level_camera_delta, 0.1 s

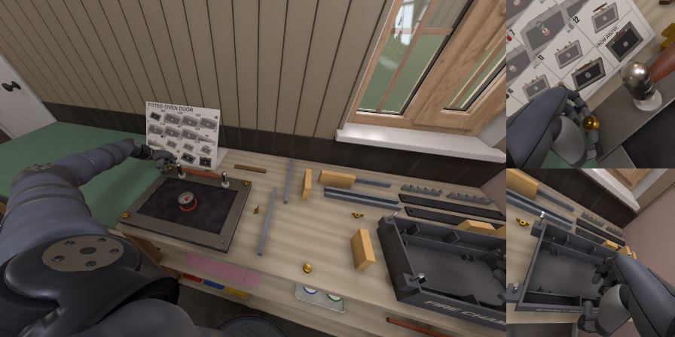R 502 416 92, 0 100 0, 60 0 80, 18, tips 17 24 106, 17 70 107, 7 44 74, -10 40 66, -21 39 60. L -418 570 626, 0 100 0, -41 0 -91, 11, tips 17 -28 107, 18 -64 108, 7 -45 63, -10 -43 56, -22 -41 51. Base. Head 28 42. Camera 597, 0 67 74, 100 0 0

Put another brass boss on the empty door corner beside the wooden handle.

R500500500500500500499t500500500i500500500m500500500r500500500l500500500 L500500500500500500503t500503500i499498500m500501501r500501500l500500500 B500500500 E499500
